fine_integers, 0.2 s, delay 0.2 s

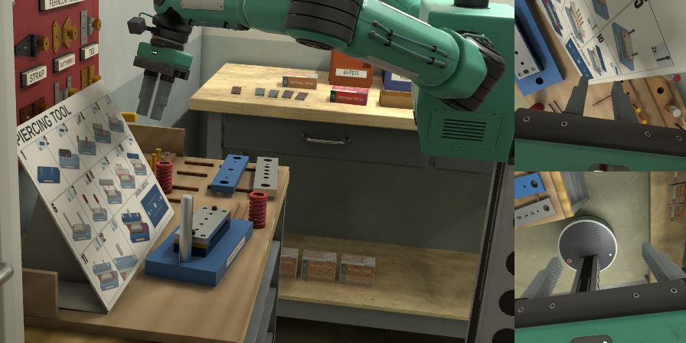R 409 -202 341, 0 0 -100, 0 -100 0, 110. L 644 345 227, 17 24 -96, 80 -60 -1, 32. Base. Camera 253 1670 566, 13 -94 -31, -99 -16 6
40939,-20231,34099,-31367,-5,-39,11000,64434,34526,22732,-26657,-13268,-3925,3233,0,0,0

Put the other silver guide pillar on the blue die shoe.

40945,-20281,34091,-31364,-5,-40,11000,70903,27920,22707,-27258,-10880,-5648,3233,6,0,1
